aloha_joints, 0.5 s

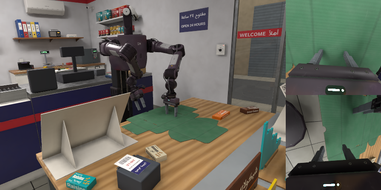R joints 87 9 -136 129 -72 -57 126, 302 -110 53, 50 0 -87, 87 0 50, 60. L joints 82 5 -118 71 -60 1 68, 485 8 15, 0 0 -100, -100 1 0, 69. Torso joints 768. Base. Camera 1311 -960 493, -73 63 -25, 66 75 -5
[1.438, 0.084, -2.056, 1.243, -1.052, 0.024, 1.194, 0.63, 1.512, 0.150, -2.381, 2.256, -1.260, -0.995, 2.191, 0.54, 0.768, 0.000, 0.000, 0.000]

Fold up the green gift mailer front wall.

[1.440, 0.032, -2.059, 1.077, -1.066, 0.105, 1.102, 0.64, 1.482, 0.127, -2.394, 2.236, -1.275, -1.014, 2.220, 0.54, 0.768, 0.000, 0.000, 0.000]
